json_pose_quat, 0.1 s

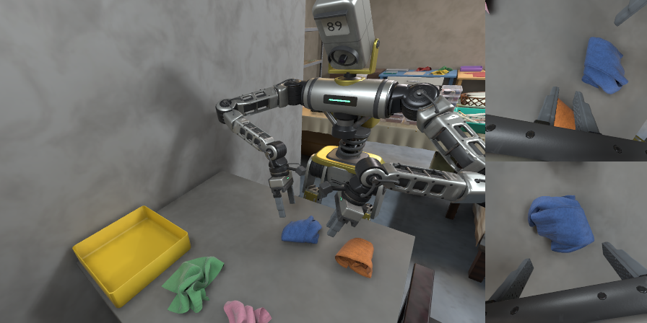R 364 -49 91, 13 32 -94, 94 27 22, 110. L 406 132 124, 18 -31 -93, -88 -47 -1, 24. Base. Camera 943 330 637, -63 -63 -45, -68 73 -8
{"right": {"position": [0.364, -0.049, 0.091], "rotation": [0.043, -0.582, -0.794, -0.170], "gripper": 0.110}, "left": {"position": [0.406, 0.132, 0.124], "rotation": [0.091, 0.844, -0.504, 0.159], "gripper": 0.024}, "base": [0.000, 0.000, 0.000]}

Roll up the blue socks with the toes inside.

{"right": {"position": [0.358, -0.042, 0.095], "rotation": [0.030, -0.575, -0.797, -0.182]}, "left": {"position": [0.421, 0.140, 0.134], "rotation": [0.090, 0.864, -0.466, 0.170]}}
